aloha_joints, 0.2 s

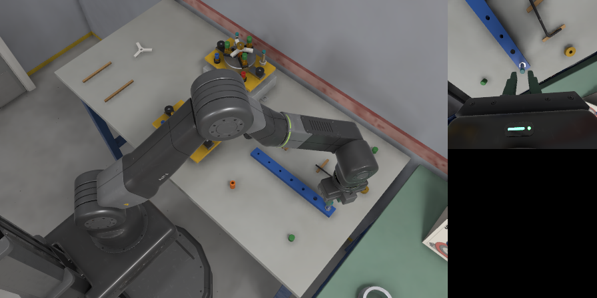R joints 35 52 66 0 62 -96, 518 -403 88, 0 0 -100, 87 -49 0, 23. Torso joints 487. Base. Camera 34 -464 1068, 35 35 -87, 69 -72 -1
[0.613, 0.904, 1.145, -0.001, 1.087, -1.669, 0.21, 0.487, 0.000, 0.000, 0.000]

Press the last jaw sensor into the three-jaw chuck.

[0.612, 0.925, 1.148, -0.001, 1.064, -1.668, 0.21, 0.487, 0.000, 0.000, 0.000]
